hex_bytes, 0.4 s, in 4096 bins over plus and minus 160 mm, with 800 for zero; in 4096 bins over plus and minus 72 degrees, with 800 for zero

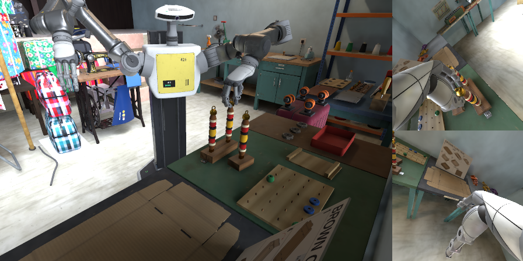R -445 227 837, 0 100 0, 35 0 -94, 104, tips 9 -10 133, 25 112 135, 7 113 135, -11 113 131. L 144 298 851, 1 100 2, 75 -2 66, 26, tips 15 -29 134, 26 -72 135, 6 -71 135, -11 -45 63. Base. Camera 1305, 1 44 90, 100 -1 0

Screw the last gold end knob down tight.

7FA7FE8028008008000008008008008008008008008008008008008008098028047FE8053BABDB8008008008017F380080080080080180782E800800800
